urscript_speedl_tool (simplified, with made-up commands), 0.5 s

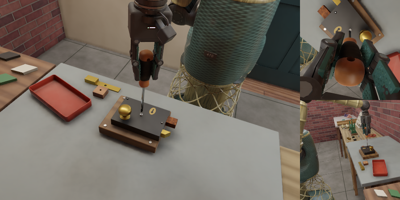R 13 312 423, 0 100 0, -98 0 -18, 30. Camera 540, 6 70 71, 100 -8 0

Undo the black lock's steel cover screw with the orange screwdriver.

speedl(in_tool([0.000, 0.000, 0.001, 0.00, 0.01, 0.14]), a=5)
rq_move(253)
